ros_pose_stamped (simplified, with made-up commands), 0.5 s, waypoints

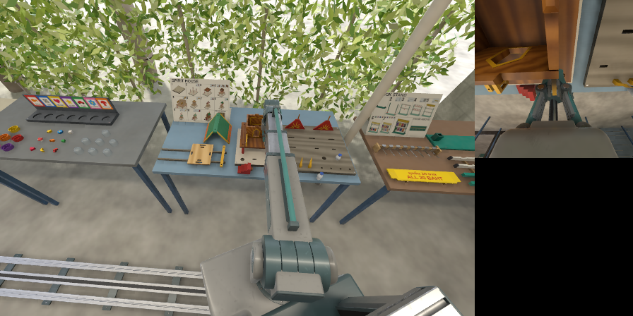R 680 -274 120, 0 0 -100, -41 -91 0, 7. Base. Camera 25 144 909, 58 -21 -79, -34 -94 0
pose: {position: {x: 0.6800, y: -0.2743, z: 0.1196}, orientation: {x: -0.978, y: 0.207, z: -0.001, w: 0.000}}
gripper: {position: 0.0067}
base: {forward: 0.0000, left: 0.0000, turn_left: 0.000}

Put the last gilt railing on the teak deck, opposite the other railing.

pose: {position: {x: 0.6800, y: -0.2742, z: 0.1103}, orientation: {x: -0.978, y: 0.207, z: -0.001, w: 0.000}}
gripper: {position: 0.0000}
base: {forward: 0.0002, left: 0.0005, turn_left: 0.000}
